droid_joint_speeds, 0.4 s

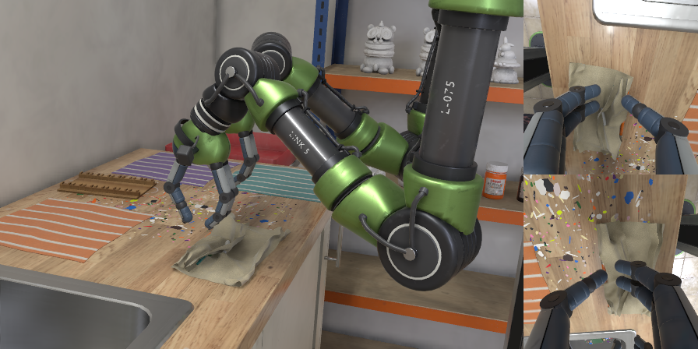R joints -27 2 126 -17 -91 -160, 459 -65 1023, 0 0 -100, -100 -1 0, 9, tips 0 -13 144, 12 14 145, -12 13 145. L joints -20 -5 131 -13 -88 -164, 438 114 1009, -1 0 -100, 100 0 -1, 26, tips 0 22 146, 12 -21 147, -12 -21 147. Torso joints 697. Base. Camera 86 950 1330, 28 -92 -27, -95 -30 5

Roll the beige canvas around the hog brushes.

[-0.09, 0.09, -0.40, 0.03, 0.30, 0.07, 0.89, 0.000, 0.000, 0.000, 0.000, 0.000, 0.000, 0.000, 0.000, 0.000, 0.04, -0.04, -0.26, 0.02, 0.27, 0.05, 0.79, 0.000, 0.000, 0.000, 0.000, 0.000, 0.000, 0.000, 0.000, 0.000, 0.000, 0.000, 0.000, 0.000]
